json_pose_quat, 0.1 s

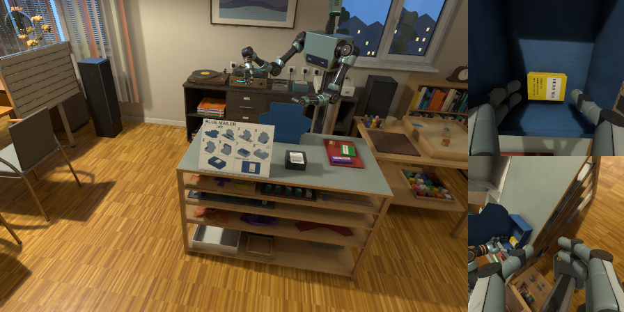R 602 -198 1096, 17 49 -85, 1 -87 -50, 38, tips 0 -28 145, 12 27 146, -12 27 147. L 510 261 852, 0 0 -100, -65 -76 0, 79, tips 0 49 146, 12 -47 147, -12 -47 147. Base. Camera 1778 1536 1754, -44 -72 -54, -86 50 3
{"right": {"position": [0.602, -0.198, 1.096], "rotation": [0.258, -0.963, 0.019, -0.082], "gripper": 0.038, "thumb": [0.000, -0.028, 0.145], "index": [0.012, 0.027, 0.146], "middle": [-0.012, 0.027, 0.147]}, "left": {"position": [0.510, 0.261, 0.852], "rotation": [0.001, -0.938, 0.346, 0.000], "gripper": 0.079, "thumb": [0.000, 0.049, 0.146], "index": [0.012, -0.047, 0.147], "middle": [-0.012, -0.047, 0.147]}, "base": [0.000, 0.000, 0.000]}

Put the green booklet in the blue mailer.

{"right": {"index": [0.012, 0.026, 0.146]}, "left": {"position": [0.510, 0.261, 0.860], "rotation": [0.001, -0.938, 0.346, 0.002], "gripper": 0.080, "index": [0.012, -0.048, 0.147], "middle": [-0.012, -0.048, 0.147]}}
